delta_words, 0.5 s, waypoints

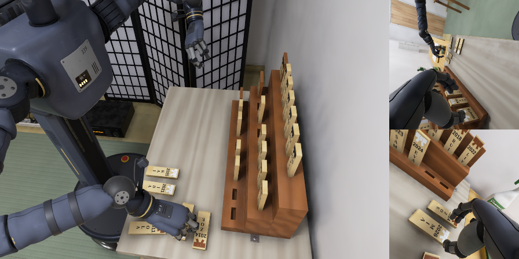R -77 728 281, 8 100 -3, 98 -9 -17, 43, tips 15 18 124, 24 76 125, 6 76 126, -10 40 66, -21 39 60. L 5 588 848, 48 84 -24, 45 0 89, 44, tips 15 -17 124, 24 -76 125, 7 -76 125, -9 -40 66, -21 -39 59. Base. Camera 1585, -4 76 65, 100 5 0

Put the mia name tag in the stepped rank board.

R left 2 down 14 near 1 tipaway 4 cw 4 tipleft 3t500500500r500500500l500500499 L right 0t500500500i500500500m500500500r500500499l500500500 B500500500
